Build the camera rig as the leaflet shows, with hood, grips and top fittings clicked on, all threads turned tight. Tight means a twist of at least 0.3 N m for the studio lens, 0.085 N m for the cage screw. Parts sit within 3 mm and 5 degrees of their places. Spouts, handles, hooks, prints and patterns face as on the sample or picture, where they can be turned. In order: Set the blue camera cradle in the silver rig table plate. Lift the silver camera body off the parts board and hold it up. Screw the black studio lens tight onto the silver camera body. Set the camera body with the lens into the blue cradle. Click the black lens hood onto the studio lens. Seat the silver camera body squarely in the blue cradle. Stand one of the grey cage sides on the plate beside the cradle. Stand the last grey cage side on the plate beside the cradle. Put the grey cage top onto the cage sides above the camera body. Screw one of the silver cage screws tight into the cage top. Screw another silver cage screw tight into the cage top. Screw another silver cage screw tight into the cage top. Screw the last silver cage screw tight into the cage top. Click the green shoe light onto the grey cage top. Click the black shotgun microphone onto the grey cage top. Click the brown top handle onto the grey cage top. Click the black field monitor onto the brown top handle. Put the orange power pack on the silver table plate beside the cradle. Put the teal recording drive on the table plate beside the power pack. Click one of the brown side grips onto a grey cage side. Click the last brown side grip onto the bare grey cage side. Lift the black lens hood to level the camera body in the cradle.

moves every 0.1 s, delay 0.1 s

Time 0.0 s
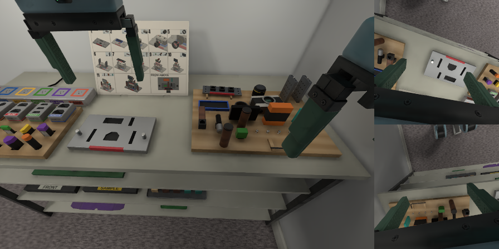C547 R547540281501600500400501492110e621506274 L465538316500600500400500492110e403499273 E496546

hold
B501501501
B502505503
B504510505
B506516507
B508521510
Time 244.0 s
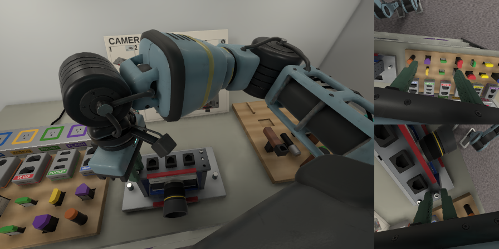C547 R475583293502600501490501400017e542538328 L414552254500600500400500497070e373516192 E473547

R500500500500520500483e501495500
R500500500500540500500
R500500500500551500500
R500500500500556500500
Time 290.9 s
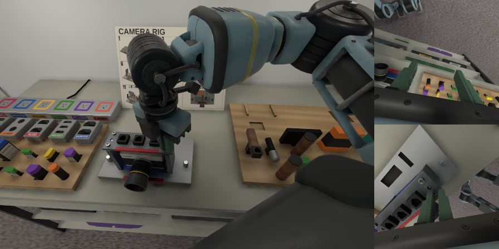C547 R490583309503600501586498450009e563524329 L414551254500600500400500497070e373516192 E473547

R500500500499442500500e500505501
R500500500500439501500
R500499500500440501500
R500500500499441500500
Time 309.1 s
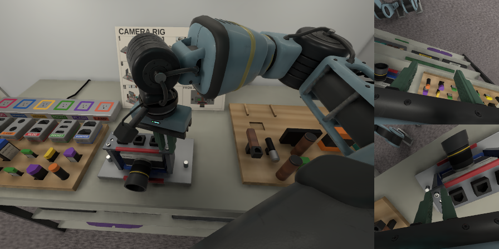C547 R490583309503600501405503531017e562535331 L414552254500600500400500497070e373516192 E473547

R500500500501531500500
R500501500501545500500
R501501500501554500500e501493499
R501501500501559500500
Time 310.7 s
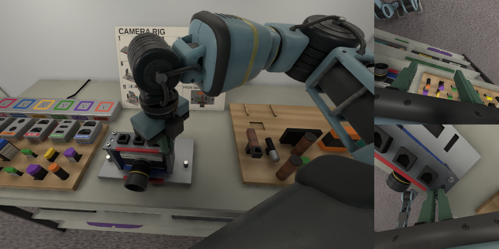C547 R490583309502600501566498575008e563530330 L414551254500600500400500497070e373516192 E473547

R500500500500513500500
R500501500500527500500
R500501500501539500500
R500501500501546500500e500494499
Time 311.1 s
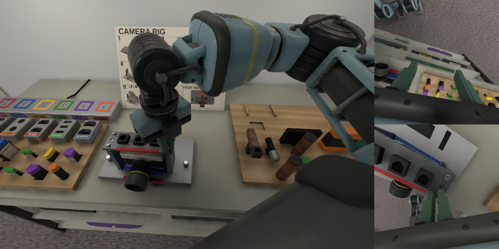C547 R490583309502600501579498561008e563530330 L414551254500600500400500497070e373516192 E473547

R500501500500550500500
R500501500500550500500
R500501500500544500500
R500501500500534500500e500495499
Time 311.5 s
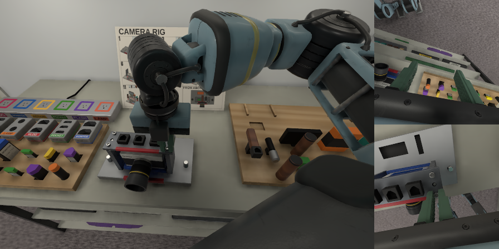C547 R490583309502600502599498488009e563528330 L414551254500600500400500497070e373516192 E473547

R500501500500519500500
hold
hold
hold
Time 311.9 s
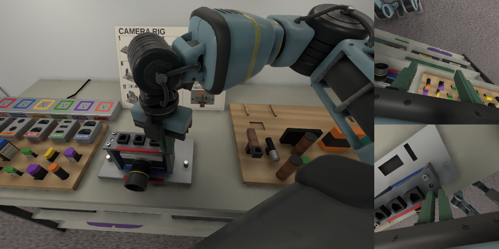C547 R490583309502600502594498465008e564526329 L414551254500600500400500497070e373516192 E473547

R500501500500510500500
R500501500500518500500
R500501500500513500500
hold
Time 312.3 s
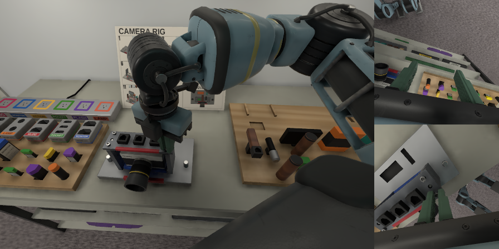C547 R490583309502600502587499450008e563526329 L414551254500600500400500497070e373516192 E473547

hold
R500501500500509500500
R500501500500517500500
R500501500500513500500
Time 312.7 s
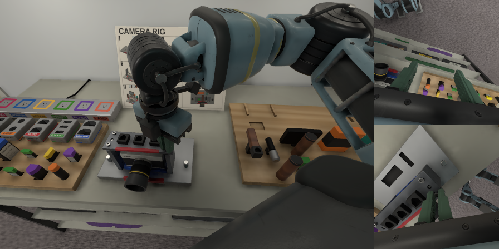C547 R490583309502600502583499444008e563526329 L414551254500600500400500497070e373516192 E473547

hold
hold
R500501500500500500510
hold
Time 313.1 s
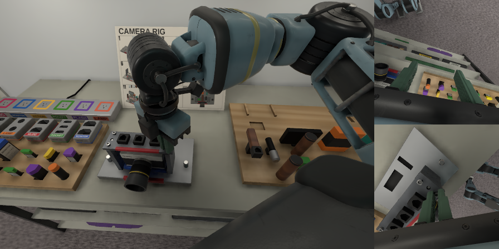C547 R490583309502600502576499435008e563525329 L414551254500600500400500497070e373516192 E473547

hold
hold
R500498500
R500487500
R501475501500499500500
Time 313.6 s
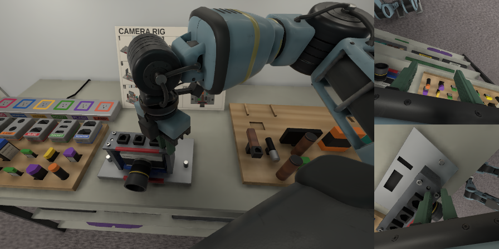C547 R490583309503600502576499435018e563525329 L414551254500600500400500497070e373516192 E473547

R507468509500492500500e510484496
R514468519500483500500
R521480529500475500500
R526495536501470500500
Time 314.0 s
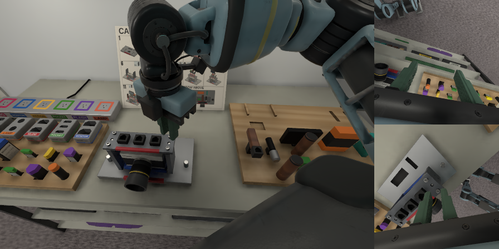C547 R493570313502600502583499445018e568520328 L415551254500600500400500497070e373516192 E473547

R528503539501467500500
R529504539501466500540
R529504537501466500500
R529503534501466500500e527508495
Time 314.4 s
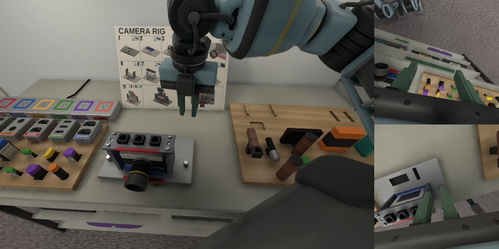C547 R503569327502600502598499483019e580525328 L415551254500600500400500497070e373516192 E473547

R528502529501466500500e525506494
R528502524501466500500e522506494
R529502519501466499500e524508493
R529502515501466500500e523506492
